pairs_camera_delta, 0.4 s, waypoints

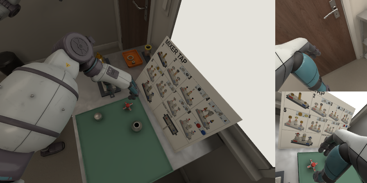R -69 4 551, -2 51 86, 98 19 -8, 62, tips 21 17 153, 34 99 154, 9 99 155. L -444 -639 863, -2 52 85, -91 34 -23, 119, tips 22 14 152, 30 -130 154, 6 -130 154. Base. Camera 618, 2 -52 -85

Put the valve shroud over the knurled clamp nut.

R: position x=+47 y=+95 z=-8 rotation rx=-1.2 ry=+13.9 rz=+22.8 grip=+1 thumb thumb_x=+0 thumb_y=+0 thumb_z=+0 index index_x=+0 index_y=+0 index_z=+0 middle middle_x=+0 middle_y=+0 middle_z=+0 | L: position x=+0 y=+0 z=+0 | base forward=+0 left=+0 turn_left=+0.0
